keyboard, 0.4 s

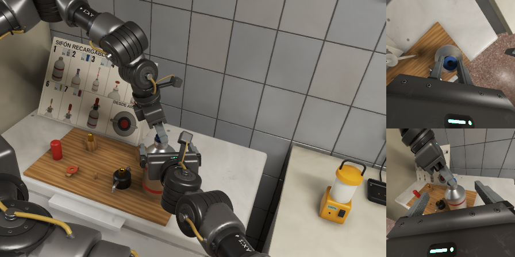R -7 584 717, -17 26 95, 98 0 18, 110. L -24 616 814, 31 94 9, 28 0 -96, 32. Base. Camera 842, 6 58 81, 99 -10 0

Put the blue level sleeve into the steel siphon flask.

L> f2 z13
